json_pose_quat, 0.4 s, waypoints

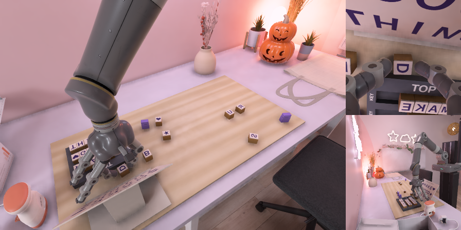R 592 165 41, 0 4 -100, 1 100 4, 33, tips 0 -29 176, 30 125 157, 0 27 178, -30 124 157. Base. Camera 244 214 510, 61 -44 -66, -62 -78 -5
{"arm": {"position": [0.592, 0.165, 0.041], "rotation": [0.002, 0.006, 1.000, 0.021], "gripper": 0.033, "thumb": [0.000, -0.029, 0.176], "index": [0.030, 0.125, 0.157], "middle": [0.000, 0.027, 0.178], "ring": [-0.030, 0.124, 0.157]}, "base": [0.000, 0.000, 0.000]}

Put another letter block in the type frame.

{"arm": {"position": [0.592, 0.165, 0.040], "rotation": [-0.003, 0.007, 1.000, 0.020], "gripper": 0.010, "thumb": [0.000, -0.024, 0.176], "index": [0.030, 0.124, 0.157], "middle": [0.000, 0.021, 0.178], "ring": [-0.030, 0.124, 0.158]}}
